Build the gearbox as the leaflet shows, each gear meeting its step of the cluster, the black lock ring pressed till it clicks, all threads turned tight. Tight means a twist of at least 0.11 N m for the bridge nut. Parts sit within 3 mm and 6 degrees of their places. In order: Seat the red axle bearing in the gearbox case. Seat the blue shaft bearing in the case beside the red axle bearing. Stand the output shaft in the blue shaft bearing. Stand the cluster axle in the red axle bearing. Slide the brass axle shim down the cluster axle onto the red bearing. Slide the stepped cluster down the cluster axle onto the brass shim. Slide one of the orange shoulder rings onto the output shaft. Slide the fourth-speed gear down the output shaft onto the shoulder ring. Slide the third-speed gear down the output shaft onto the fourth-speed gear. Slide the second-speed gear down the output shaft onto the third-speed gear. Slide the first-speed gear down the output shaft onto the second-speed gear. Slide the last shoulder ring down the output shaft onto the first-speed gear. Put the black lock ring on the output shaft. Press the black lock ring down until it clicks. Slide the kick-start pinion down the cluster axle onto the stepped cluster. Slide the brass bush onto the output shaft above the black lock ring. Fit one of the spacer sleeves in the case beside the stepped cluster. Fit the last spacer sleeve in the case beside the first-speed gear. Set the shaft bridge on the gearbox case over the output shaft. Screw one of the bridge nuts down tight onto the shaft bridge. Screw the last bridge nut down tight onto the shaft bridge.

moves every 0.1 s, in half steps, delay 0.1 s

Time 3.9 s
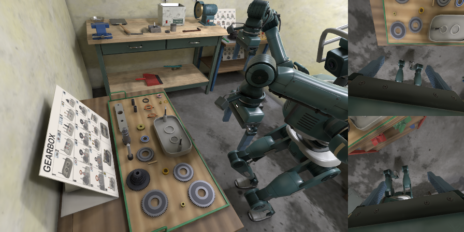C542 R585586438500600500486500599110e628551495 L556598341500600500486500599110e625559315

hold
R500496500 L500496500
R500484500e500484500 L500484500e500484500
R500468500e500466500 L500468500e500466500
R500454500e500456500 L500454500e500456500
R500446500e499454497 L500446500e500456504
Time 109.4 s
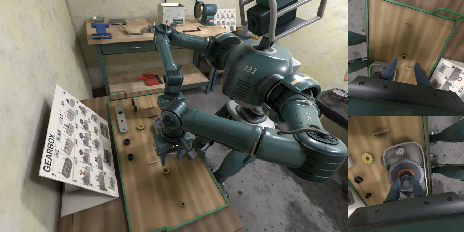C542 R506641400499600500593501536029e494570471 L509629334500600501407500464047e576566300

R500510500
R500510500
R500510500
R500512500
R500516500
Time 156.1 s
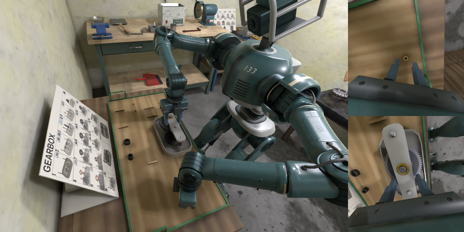C542 R509640393499600501593501536051e495571463 L522652311500600501490501401034e591574292

R498466508500496500500 L500510500500520500500
R492450530500486500482 L502518501500534500500
R484450564500470500500 L502526501500548500500
R477468591500458500500 L502530501500546500500
R473490603500450500500 L499530502500532500500
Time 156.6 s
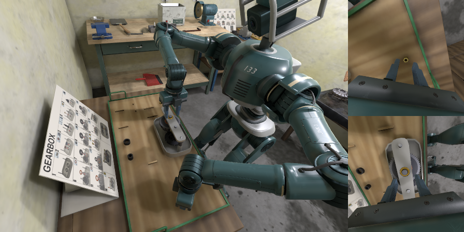C542 R508632399499600500589501546041e495567472 L522656311500600501467501406034e590576292

R473510607502448501500e514512610 L500528500500514500500
R472518609503448499500e522516612 L500530500
R473520607501450498500e531520607 L500522500500500500466
R472522609501448498500
R474524606502448501500 L500502500
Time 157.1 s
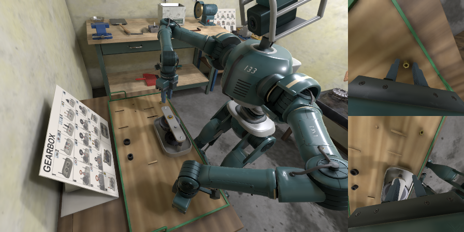C542 R501633427499600500559500581033e500571501 L522663311501600501454501411032e588579292

R474528606502448501500
R475540599502452501500
R477558587502458501500
R483566565502468501500
R491562536500482500500
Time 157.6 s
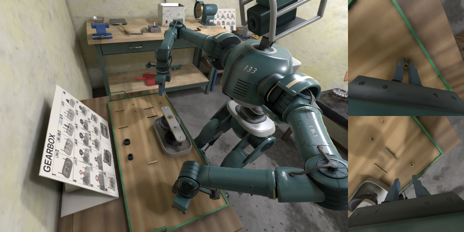C542 R494645456499600500516500599033e515581527 L522664311501600501454501411013e588579292

R496544512
R498522504
hold
hold
hold
L500476504500496500500
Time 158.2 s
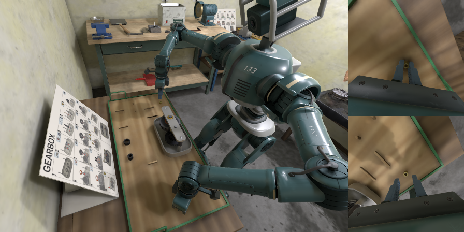C542 R493653459499600500511500599033e516583528 L522664311501600501454501411013e588579292

L501452512500488500500
L499432533500466500500
L498428553500446500500e495466506
L497434568500434500500e483462512
Re495492497 L497448572500428500500
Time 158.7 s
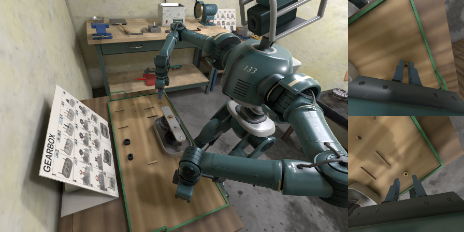C542 R493653458499600500511500599033e516583528 L522651317500600500475501403013e589574293

L496460574500426500500
L496468574501426498500
L496470574501426498500
L497472572500426500500
L497472572500426500500e464468527
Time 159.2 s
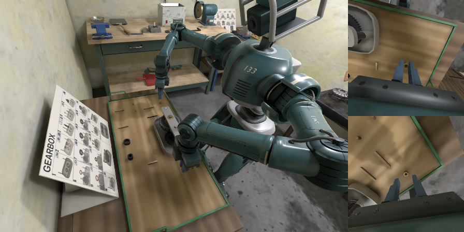C542 R493653459499600500511500599033e516582528 L521640338501600500546500411013e580565298

L497472572500426500500e462466530
L497474572500426500500e464466531
L499476573500426500500
L498478571500426500500
L496484570502428501500
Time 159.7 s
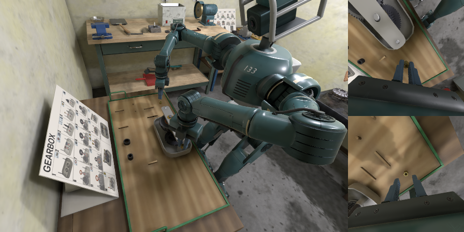C542 R493652459499600500511500599033e516582528 L521633358501600499591499460013e570556307

L496496556502442501500
L499508538500462500500
L500510518501480498500
hold
L500500500
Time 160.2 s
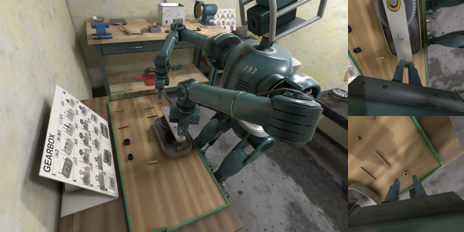C542 R493653459499600500511500599033e516582528 L520633368501600500600499497013e564555312

hold
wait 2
L500502500
L500506500
L500510500
L500510500
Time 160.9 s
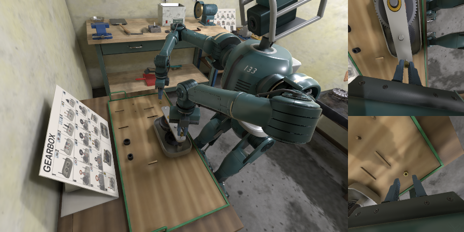C542 R493653459499600500511500599033e516582528 L520633368501600500600499496013e564555312

L500508500
L500508500
L500508500
hold
hold
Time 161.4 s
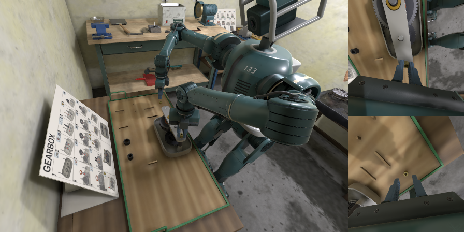C542 R493653459499600500511500599033e516582528 L520635368501600500600499496013e563556312

L501502498500544500500
L501504498500590500500e500510496
L501504498500612500500
L501504498500614500500
L501504498500614500500
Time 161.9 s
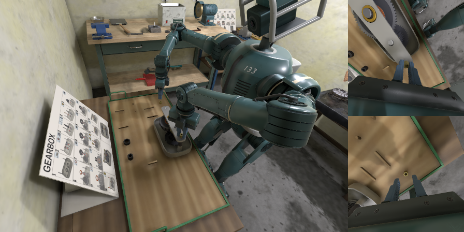C542 R494653459499600500511500599033e516582528 L520635368501600500585499447013e563558312

L500504500500616500500
L500504500500614500500
L500504500502612501500e500512496
L500504500502614501500
L500504500500614500500
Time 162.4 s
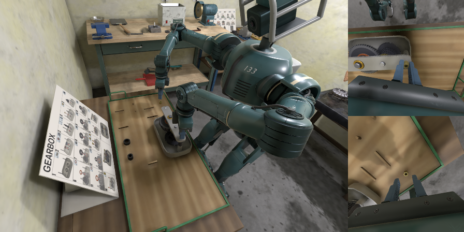C542 R494652458499600500511500599033e516582528 L520636368501600500498500400013e563562310

L500504500500614500500
L500504500500616500500
L500504500500614500500e500512496
L500504500500614500500
L500504500501616498500
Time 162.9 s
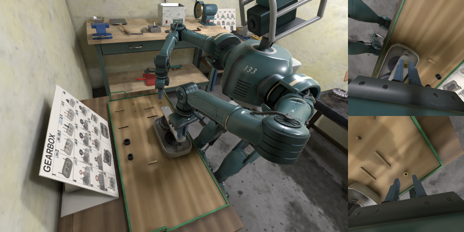C542 R493653459499600500511500599033e516582528 L520636368501600500413500450013e563566309

L500504500501616498500
L500504500500614500500e498508499
L500504500500612500500
L500504500501614498500
L500504500501614498500
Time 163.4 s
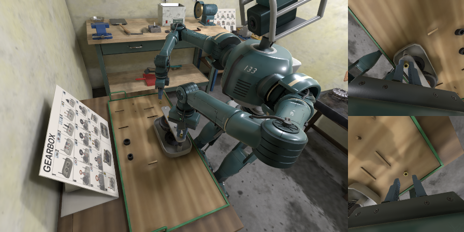C542 R494652459499600500511500599033e516582528 L520636368500600499413501550013e563569308

L500504500500614500500
L500504500500616500500e502506496
L500504500501614498500
L500504500501612498500
L501504498500614500500
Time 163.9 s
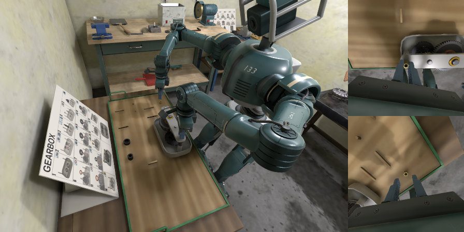C542 R494653459499600500511500599033e516582528 L520636368501600500498500600013e563571307

L501504498500606500500
L501504498500570500500
L501504498500526500500
hold
hold
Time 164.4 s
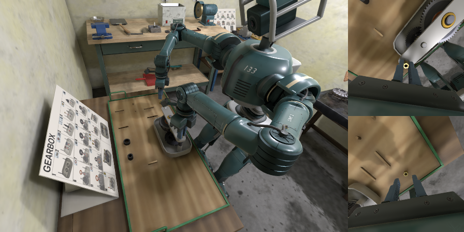C542 R494653459499600500511500599033e516582528 L520636368500600500565500576013e563574307

L500500500
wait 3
L500500500500500500510
L500500500500500500509
hold
hold
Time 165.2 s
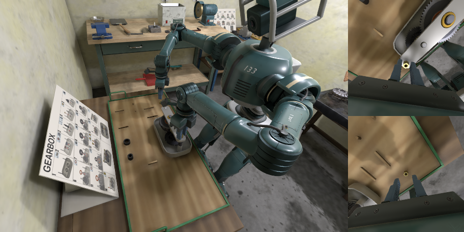C542 R493652458499600500511500599033e516582528 L520636368501600500565500576023e563574307

L500500500500496500500
L501502498500460500500
L501504498500416500500
L501502498500388500500
L500500500500382500500e502488501
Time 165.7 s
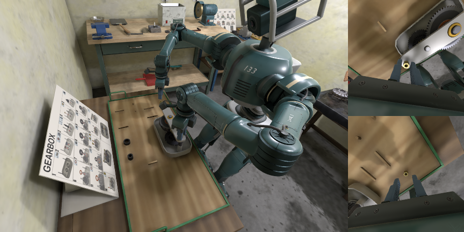C542 R493653459499600500511500599033e516582528 L520636368500600500539500592022e563574307

L500500500500380500500
L500500500500380500500
L500500500500382500500e498490504
L500500500500380500500
L500500500500380500500
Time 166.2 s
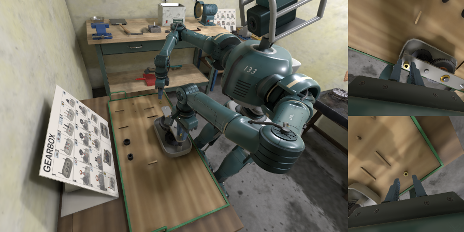C542 R493652458499600500511500599033e516582528 L520636368500600500437500578022e563571307

L500500500500380500500e502488501
L500500500500380500500
L500500500500380500500
L500500500500380500500e501486503
L500500500500380500500
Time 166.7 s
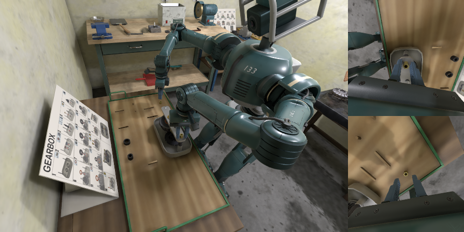C542 R494653459499600500511500599033e516582528 L520636368501600500402501480022e563569308

L500500500500380500500
L500500500500382500500e500486504
L500500500500382500500
L500500500500382500500
L500500500500382500500
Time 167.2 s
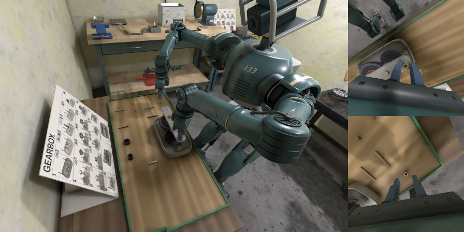C542 R493652459499600500511500599033e516582528 L520636368501600500473500404022e563565309

L500500500498380499500e499484506
L500500500498380499500
L499500502500382500500e501480507
L500500500500380500500
L502498501500384500478
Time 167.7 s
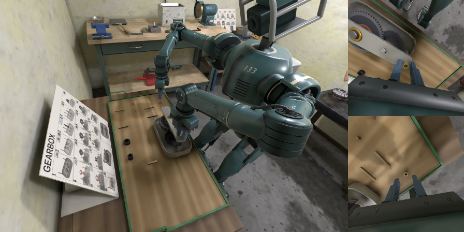C542 R493653459499600500511500599033e516582528 L520636368501600500572499431022e563562310

L500498500500422500500
L500500500500468500500
hold
L500502500500502500500
L500502500500540500500
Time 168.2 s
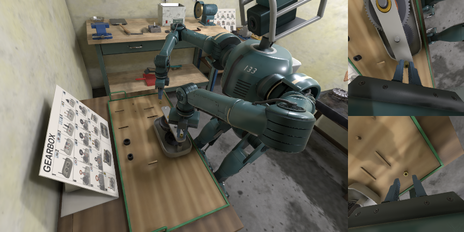C542 R493653459499600500511500599033e516582528 L520636368501600500598500482013e563559311

L501502498500586500500
L501502498500614500500e500512496
L500502500500622500500
L500502500500622500500
L500502500500622500500
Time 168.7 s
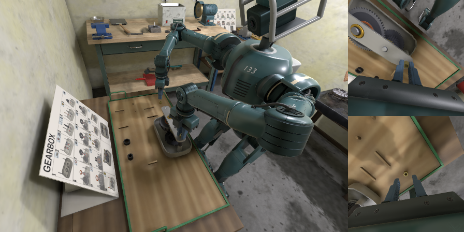C542 R494653459499600500511500599033e516582528 L520636368501600500561499421013e563562310

L501502498500620500500
L501502498500622500500e500512496
L500502500500620500500
L500502500500622500500
L500502500500620500500
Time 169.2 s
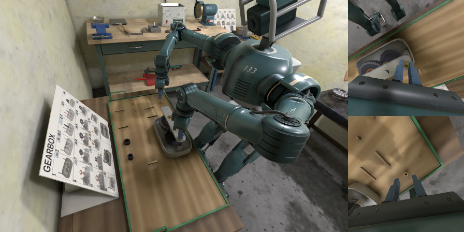C542 R493652459499600500511500599033e516582528 L520636368501600500447500415013e563567308

L501502498500620500500e503510495
L501502498501620498500
L501502498501622498500
L500502500500620500500
L500502500500620500500e498508499
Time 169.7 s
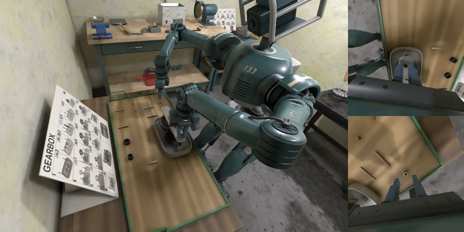C542 R493653459499600500511500599033e516582528 L520636368501600500400501499013e563569308

L501502498501622498500
L501502498501622498500
L501502498500620500500
L501502498500620500500e501506498
L501502498500620500500
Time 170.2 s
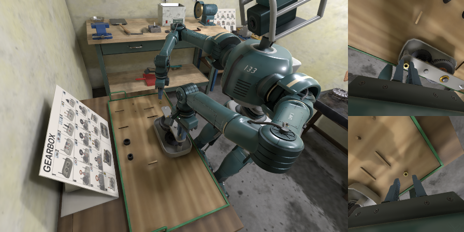C542 R493653459499600500511500599033e516582528 L520636368500600500454500589013e563572307

L501502498500620500500
L501502498500622500500
L501502498500616500500e500504500
L501502498500582500500
L501502498500536500500
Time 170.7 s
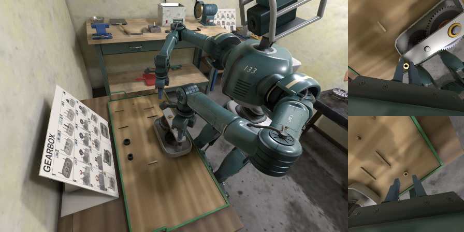C542 R493653459499600500511500599033e516582528 L520636368500600500564500577013e563574307

hold
hold
L500500500500500500500
hold
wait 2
L500500500500500500510
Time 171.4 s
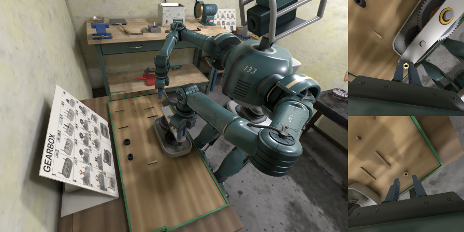C542 R493653459499600500511500599033e516582528 L520636368500600500570500572013e563574307

L500500500500500500509
hold
L500500500
hold
L500500500500468500500
L500502500500422500500
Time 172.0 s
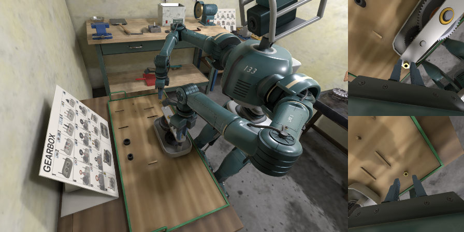C542 R493653459499600500511500599033e516582528 L520636368500600500570500572022e563574307

L500502500500390500500
L500500500500382500500e498490504
L500500500501380498500
L500500500501382498500
L501500498500382500500e501488503
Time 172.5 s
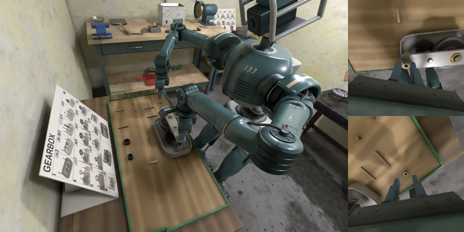C542 R493652459499600500511500599033e516582528 L520636368501600500486500599022e563573307

L500500500498380499500
L500500500500380500500
L500500500500380500500e501488503
L500498500500380500500
L500498500500380500500
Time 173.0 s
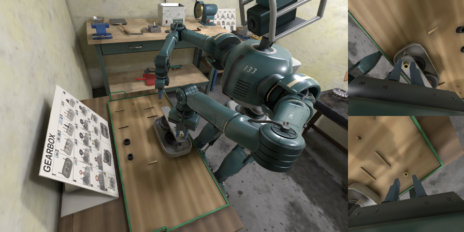C542 R493653458499600500511500599033e516582528 L520637368501600500403501523022e563570308

L500500500500380500500
L500500500500380500500e500486504
L500500500498380499500
L500500500498380499500
L500500500500382500500
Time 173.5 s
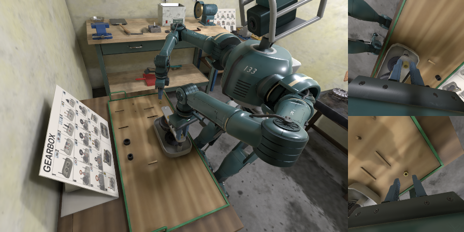C542 R493653459499600500511500599033e516582528 L520636368501600500427501431022e563567308

L500500500499382502500e504482502
L500500500500382500500
L500500500500380500500
L500500500500380500500e499484506
L500500500498382499500
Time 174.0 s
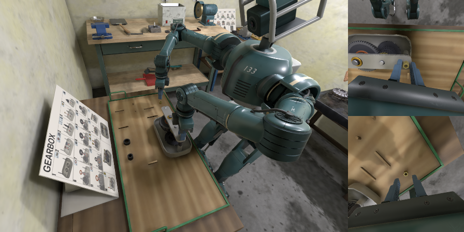C542 R493653459499600500511500599033e516582528 L520636368501600500527500404022e563564309

L500500500500380500500
L500500500500380500478e501482507
L500500500500412500500
L500500500500458500500
L500500500
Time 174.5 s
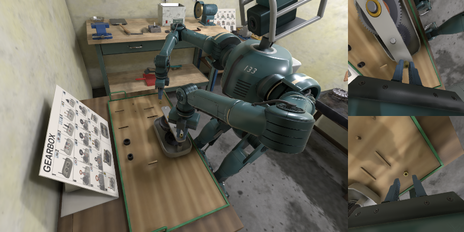C542 R493653459499600500511500599033e516582528 L520636368500600500596500471014e563560311

hold
L500500500500530500500
L500500500500578500500
L500500500500608500500
L500500500500618500500
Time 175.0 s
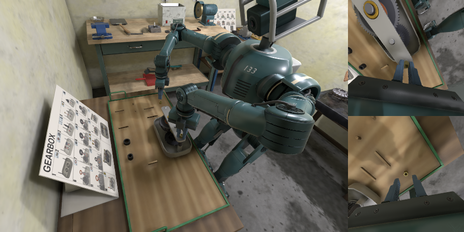C542 R493653459499600500511500599033e516582528 L520636368501600500588499453013e563561310

L500500500500620500500
L500500500500620500500e499512497
L500500500500620500500
L501500498500620500500
L501500498500618500500
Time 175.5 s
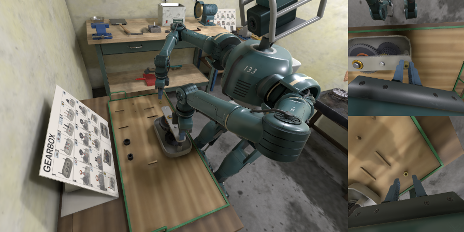C542 R493653459499600500511500599033e516582528 L520637368501600500498500400013e563565309

L501500498500620500500e498510499
L501500498500618500500
L501500498500618500500
L501500498500620500500
L501500498500620500500e502508496
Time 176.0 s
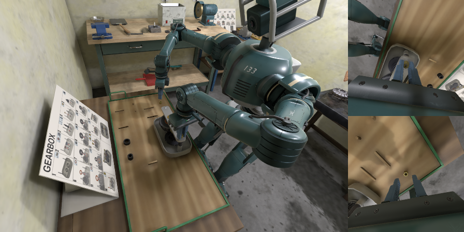C542 R493653459499600500511500599033e516582528 L520637368501600500411500454013e563569308

L501500498500618500500
L501500498500620500500
L501500498500620500500
L501500498500618500500e501504498
L501500498500618500500
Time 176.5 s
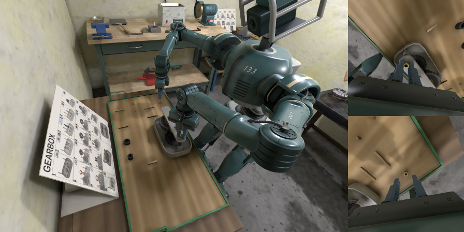C542 R493653459499600500511500599033e516582528 L520637368500600500419500558013e563572307

L501500498500620500500
L501500498500622500500
L500500500500620500500
L500500500500620500500e501502498
L500500500500620500500
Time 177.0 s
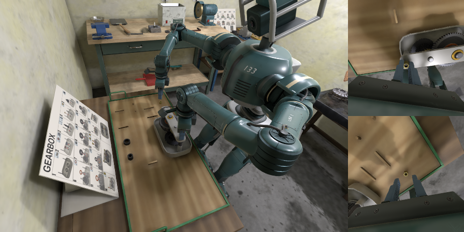C542 R493653459499600500511500599033e516582528 L520637368500600500514500599013e563574307

L500500500500590500500
L500500500500542500500
hold
hold
L500500500500500500510
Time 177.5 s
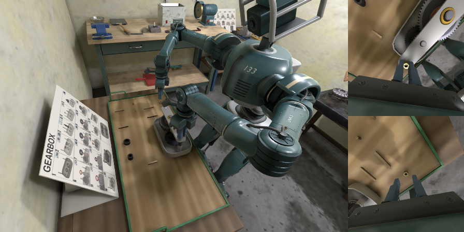C542 R493653459499600500511500599033e516582528 L520637368501600500569500572013e563575307

L500500500500500500509
hold
hold
L500500500500488500500
L500500500500446500500
